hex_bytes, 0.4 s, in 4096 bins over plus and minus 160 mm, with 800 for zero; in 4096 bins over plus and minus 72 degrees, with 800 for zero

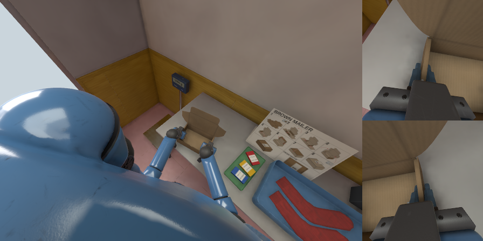R 209 830 350, 31 80 51, 85 0 -52, 13. L 17 829 468, 31 79 53, 85 2 -52, 14. Base. Camera 856, 0 82 57, 100 0 0

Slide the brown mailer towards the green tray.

8578757E27FD80080CEDF89E87B7977E58007E6FFF800800800
